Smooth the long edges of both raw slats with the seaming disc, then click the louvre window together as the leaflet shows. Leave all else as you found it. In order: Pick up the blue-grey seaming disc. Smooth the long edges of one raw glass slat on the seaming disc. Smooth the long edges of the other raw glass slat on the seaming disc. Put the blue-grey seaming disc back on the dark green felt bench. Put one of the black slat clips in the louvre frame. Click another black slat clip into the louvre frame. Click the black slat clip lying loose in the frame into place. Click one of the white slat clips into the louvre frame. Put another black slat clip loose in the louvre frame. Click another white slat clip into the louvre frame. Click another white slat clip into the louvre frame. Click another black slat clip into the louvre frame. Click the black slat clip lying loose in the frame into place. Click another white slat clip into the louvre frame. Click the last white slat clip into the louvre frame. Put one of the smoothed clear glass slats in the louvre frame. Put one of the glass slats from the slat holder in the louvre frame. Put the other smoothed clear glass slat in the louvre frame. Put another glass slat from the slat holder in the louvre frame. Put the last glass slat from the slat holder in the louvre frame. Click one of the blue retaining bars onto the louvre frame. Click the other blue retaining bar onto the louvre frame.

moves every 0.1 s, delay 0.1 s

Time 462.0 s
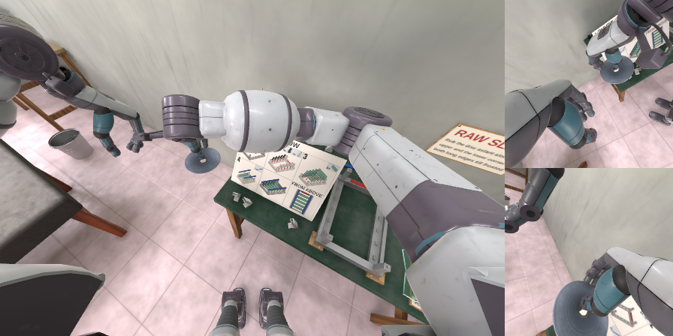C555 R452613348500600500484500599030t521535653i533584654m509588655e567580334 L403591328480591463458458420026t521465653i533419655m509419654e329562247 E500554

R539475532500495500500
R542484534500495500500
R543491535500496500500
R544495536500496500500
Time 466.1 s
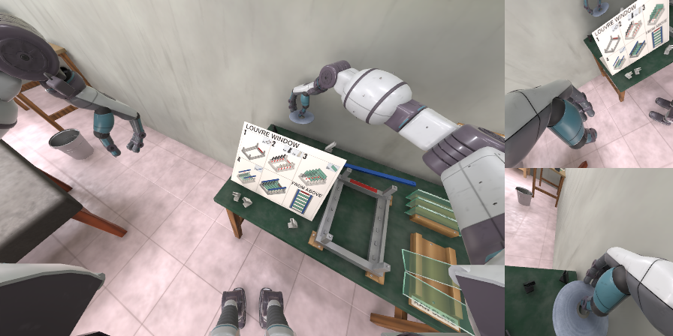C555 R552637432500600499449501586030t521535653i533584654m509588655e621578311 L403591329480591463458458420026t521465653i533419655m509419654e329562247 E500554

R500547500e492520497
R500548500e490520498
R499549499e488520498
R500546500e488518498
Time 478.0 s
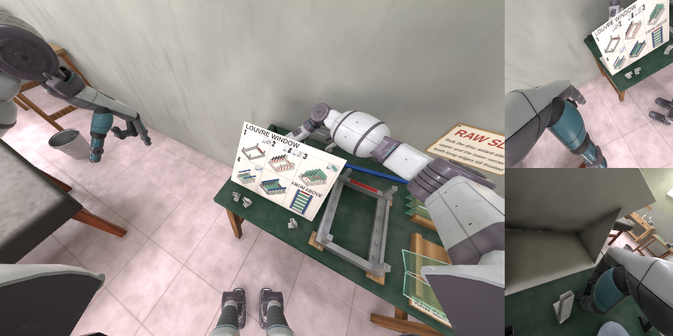C555 R544671389500600500401500484008t521537654i524575655m508554593e620596302 L403591328480591463458458420085t522514652i522370653m509446593e329562247 E500554

Rm500500496
Rt503521494m500500496
Rm500500496
Rt504520494m500500496
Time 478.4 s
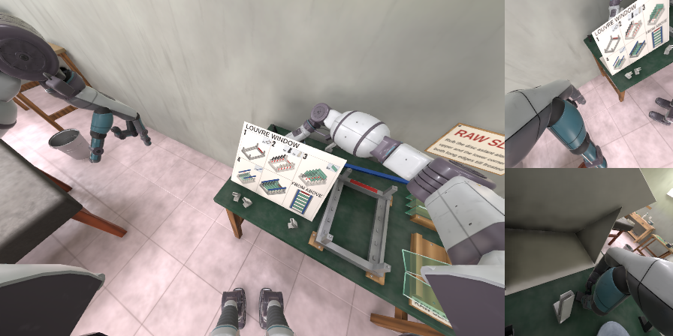C555 R544671389500600500401500484005t520538653i525574655m508554587e620596302 L403591328480591463458458420085t522514652i522370653m509446593e329562247 E500554

hold
Rm501500496
hold
Rt504520494m500501497
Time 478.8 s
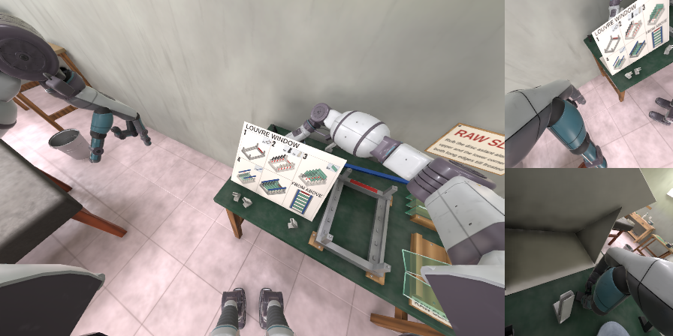C555 R544671389500600500401500484005t520538653i525574655m509554583e620596302 L403591328480591463458458420085t522514652i522370653m509446593e329562247 E500554

hold
hold
Rm500501498
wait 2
R504478496500496500500
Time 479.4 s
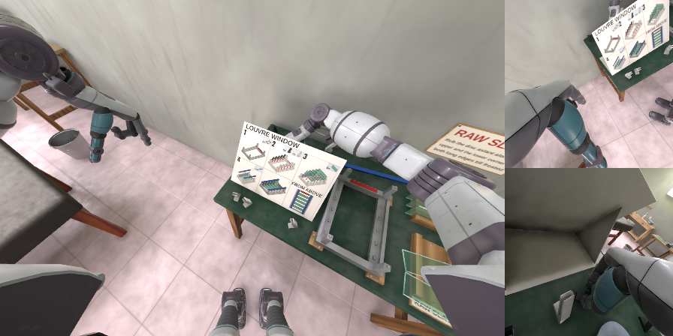C555 R544671389500600500401500484006t521538653i525574655m509556578e620596302 L403591328480591463458458420085t522514652i522370653m509446593e329562247 E500554

R508456491500493500500e515479499
R512443487500490500500t505520494e520472498
R512447481499488500500
R513449480499487500500
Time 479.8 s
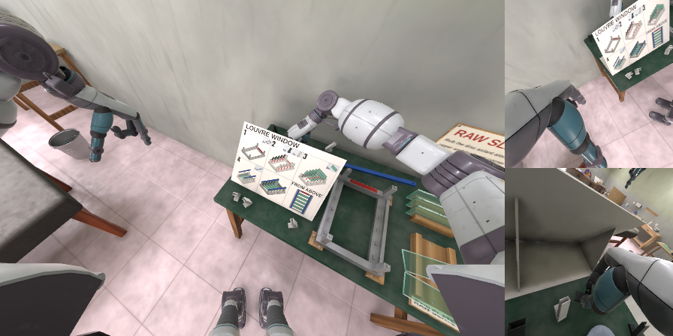C555 R547654386500600501403500474006t521538653i525574655m509556578e626589302 L403591329480591463458458420085t522514652i522370653m509446593e329562247 E500554

R514446482499487500500
R515447482499487500500e514476498
R515448481499487500500e513476498
R515447480499487499500e511477498
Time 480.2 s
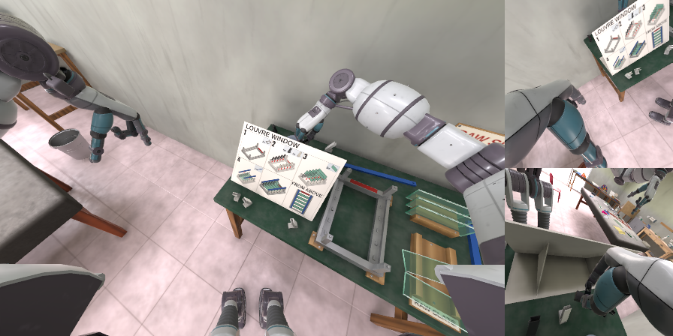C555 R553633378500600501410500457006t522538653i525574655m509556578e632580300 L403591328480591463458458420085t522514652i522370653m509446593e329562247 E500554

R514447480498487499500e509478499
R515448480498487500500e510478499
R517450478498487500500
R521456473499487500500
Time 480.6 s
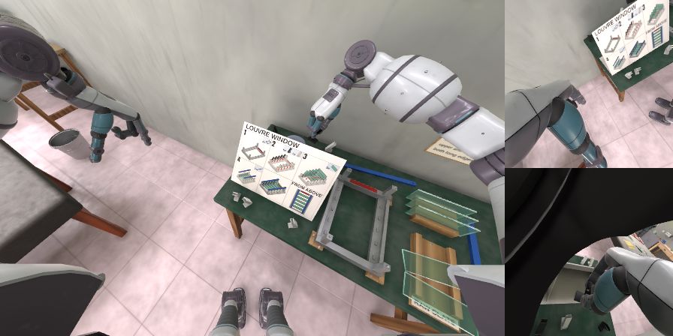C555 R559612370500600501419500442006t522538653i525574655m509556578e637571299 L403592328480591463458458420085t522514652i522370653m509446593e329562247 E500554

R526463467499487499500
R531477460499487499500
R534486456499487500500
R536495454498487500500e525489464
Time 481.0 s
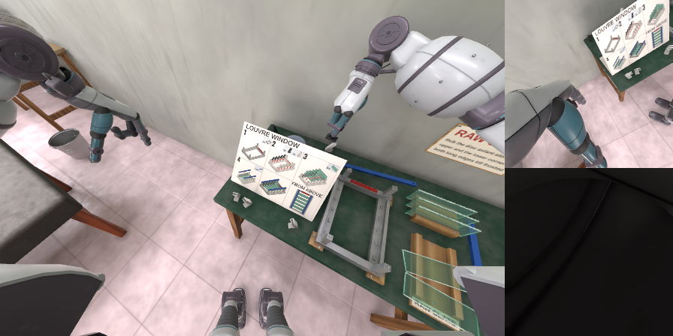C555 R572598354500600501432501426006t522538653i525574655m509556578e648564288 L403591328480591463458458420085t522514652i522370653m509446593e329562247 E500554

R536501454498487500500e524488462
R534510456498487499500e522491462
R532521459498487499500e520495463
R528533464498487500500
